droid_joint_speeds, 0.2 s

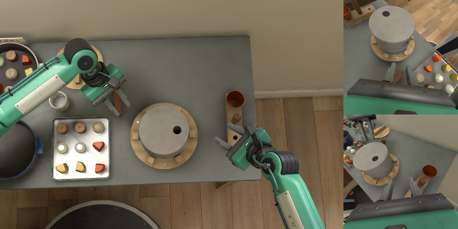R joints 11 65 -36 104 -84 39 -53, 522 -325 112, 37 62 -69, 86 -51 0, 42. L joints 39 11 -48 76 71 -91 98, 542 -25 93, -35 -49 -80, -81 59 -1, 29. Torso joints 777. Base. Camera 278 -224 1348, 21 4 -98, 20 -98 0

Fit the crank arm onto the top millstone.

[-0.06, 0.00, 0.08, -0.15, 0.08, -0.17, 0.03, 0.62, 0.27, -0.12, -0.17, -0.48, 0.06, -0.26, -0.72, 0.73, 0.000, 0.000, 0.000, 0.00]
